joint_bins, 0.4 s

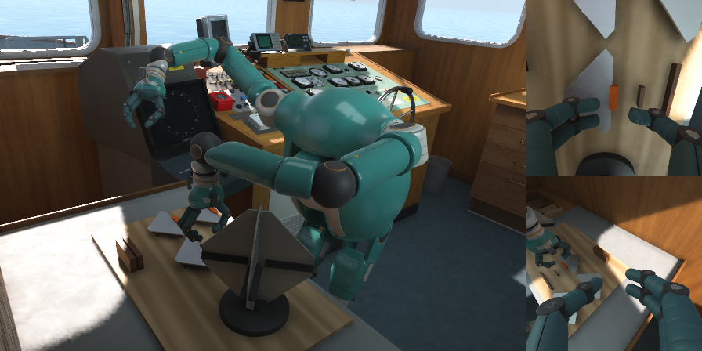R joints 72 125 -45 114 -38 41 -122, 496 -346 285, 61 48 -64, 62 -78 0, 30, tips 0 -24 146, 12 23 146, -12 23 146. L joints 108 31 -70 84 -92 93 -111, 502 -30 71, 1 0 -100, -99 12 -1, 33, tips 0 25 129, 12 -25 130, -12 -25 131. Torso joints 413. Base. Camera 1001 649 625, -65 -64 -41, -72 69 5

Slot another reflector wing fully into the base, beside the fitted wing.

128 128 128 128 128 128 128 60 128 128 128 128 128 128 128 128 128 125 126 126 126 126 125 127 46 128 124 128 128 132 128 128 132 127 128 128 128 128
